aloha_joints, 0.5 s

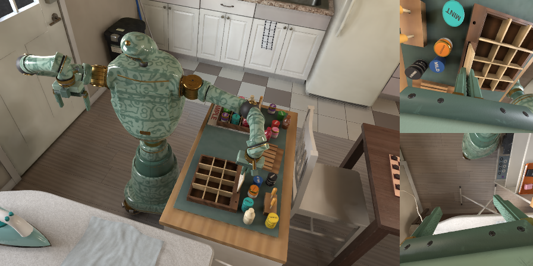R joints 135 56 -89 118 -107 139 -165, 331 -245 337, 0 0 -100, 0 100 0, 110. L joints 79 74 -60 79 140 -137 -132, 430 533 149, -9 -8 -99, -13 -99 9, 4. Torso joints 360. Base. Camera 1227 354 1149, -71 -3 -70, -11 99 6
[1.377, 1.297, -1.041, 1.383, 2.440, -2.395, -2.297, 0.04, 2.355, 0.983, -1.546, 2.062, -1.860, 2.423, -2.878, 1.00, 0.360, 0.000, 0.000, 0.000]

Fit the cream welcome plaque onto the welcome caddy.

[1.359, 1.300, -1.029, 1.377, 2.412, -2.368, -2.329, 0.00, 2.355, 0.982, -1.546, 2.062, -1.860, 2.423, -2.877, 1.00, 0.360, 0.000, 0.000, 0.000]
